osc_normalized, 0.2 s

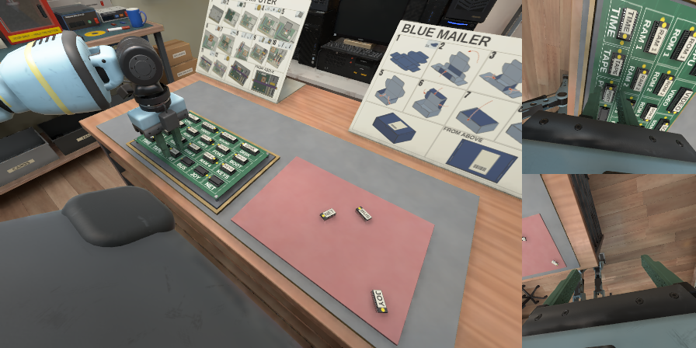R 436 -317 283, 0 0 -100, 0 -100 0, 110. L 386 499 47, 1 0 -100, 100 1 1, 28. Base. Head 39 46. Camera 189 51 412, 53 44 -73, 63 -77 0

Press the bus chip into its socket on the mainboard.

[0.000, 0.000, 0.000, 0.000, 0.000, 0.000, -1.00, 0.007, -0.019, 0.082, 0.005, 0.004, -0.007, 0.49, 0.000, 0.000, 0.000, 0.000, 0.000]
